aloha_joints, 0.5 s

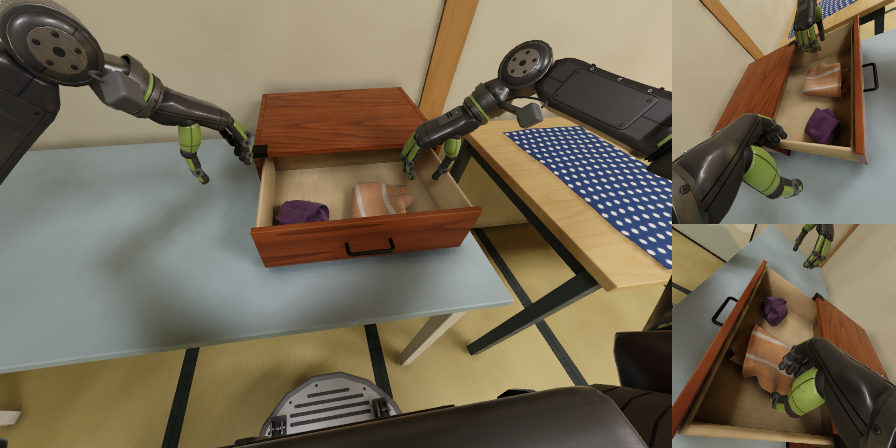R joints 105 59 -97 87 126 -72 -51, 492 -261 142, -1 1 -100, 25 97 0, 36, tips 15 22 124, 21 72 125, 4 73 125, -12 73 121, -28 75 109. L joints 87 45 -57 102 91 -84 5, 482 135 208, 0 0 -100, -61 79 0, 66, tips 15 -6 125, 21 -87 126, 4 -87 125, -13 -87 122, -28 -90 109. Torso joints 259. Base. Head -8 49. Camera 99 -11 465, 65 -9 -76, -14 -99 0
[1.512, 0.780, -0.994, 1.785, 1.585, -1.458, 0.083, 0.69, 0.015, -0.006, 0.125, 0.021, -0.087, 0.126, 0.004, -0.087, 0.125, -0.013, -0.087, 0.122, -0.028, -0.090, 0.109, 1.838, 1.036, -1.695, 1.512, 2.199, -1.262, -0.892, 0.38, 0.015, 0.022, 0.124, 0.021, 0.072, 0.125, 0.004, 0.073, 0.125, -0.012, 0.073, 0.121, -0.028, 0.075, 0.109, 0.259, 0.000, 0.000, 0.000, -0.140, 0.856]

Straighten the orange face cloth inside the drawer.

[1.511, 0.779, -0.994, 1.784, 1.585, -1.458, 0.083, 0.69, 0.015, -0.006, 0.124, 0.021, -0.087, 0.125, 0.004, -0.087, 0.125, -0.013, -0.088, 0.122, -0.027, -0.090, 0.109, 1.789, 1.025, -1.694, 1.492, 2.196, -1.229, -0.924, 0.37, 0.015, 0.022, 0.124, 0.021, 0.072, 0.125, 0.004, 0.073, 0.125, -0.012, 0.073, 0.121, -0.028, 0.075, 0.109, 0.259, 0.000, 0.000, 0.000, -0.139, 0.856]
